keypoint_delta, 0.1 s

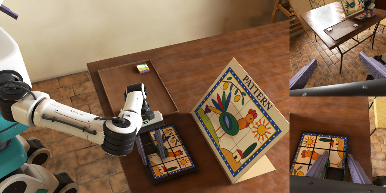R 37 1031 676, 24 84 -48, -94 9 -33, 59. L -597 828 1228, 82 55 -14, -18 2 -98, 128. Camera 1066, 0 72 69, 100 0 0

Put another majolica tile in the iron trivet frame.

R500500500505500502495501498 L500500500
